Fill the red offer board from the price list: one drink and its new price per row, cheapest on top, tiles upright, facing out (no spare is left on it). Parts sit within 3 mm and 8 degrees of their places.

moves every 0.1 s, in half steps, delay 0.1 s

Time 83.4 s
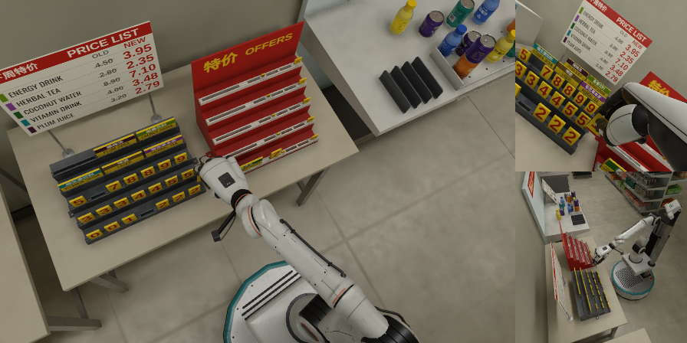C569 R491802356477592531446462575000t526573668i531595682m505589683r487547595l472547589e596735239

R547494536503500499500
R552494535
R554492536501498498500t499503498
R555494534t499504497
R563494536501498498500
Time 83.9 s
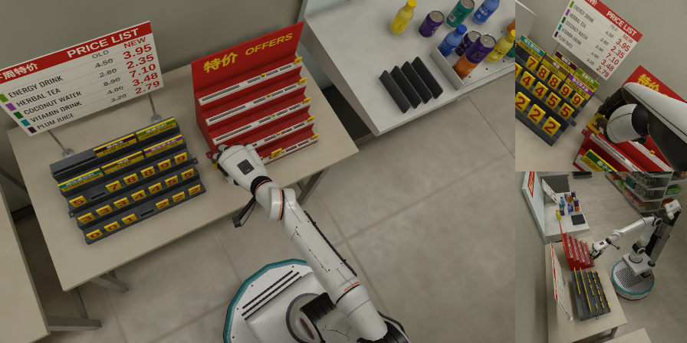C569 R504800365477592532445461574000t526576669i531597682m505590683r487547595l472547589e592735236

R576494540t498507496
R589492546500498500500t498509495
R597494548500496500500t498511495
R601498548501496498500
R600504545
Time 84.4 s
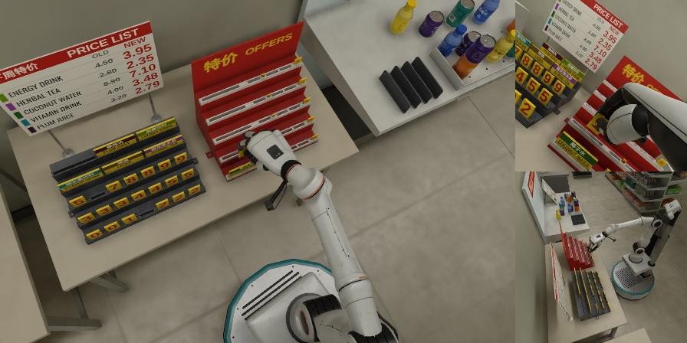C569 R525798377476592531443461572000t525575669i531596682m505590683r487547595l472547589e585734236

R600510545
R601520543499498497500
R600530540
R589540535
R573550528499500497500
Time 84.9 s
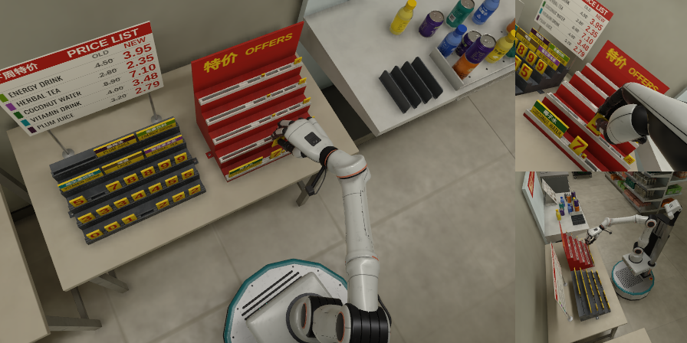C569 R552802389475592531441461570000t525575669i531596682m505590683r487547595l472547589e580733249

R555560519
R535560510501500498500
R516546503
R504530500
R498520499
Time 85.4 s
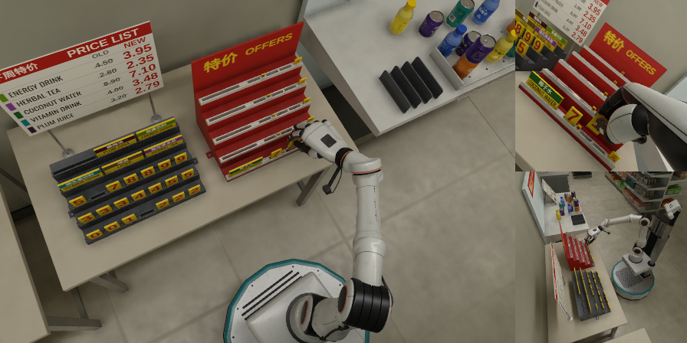C569 R565816393475592531441460570000t525575669i531596682m505590683r487547595l472547589e582733260

R498512499
R501508498
R501504498
hold
hold
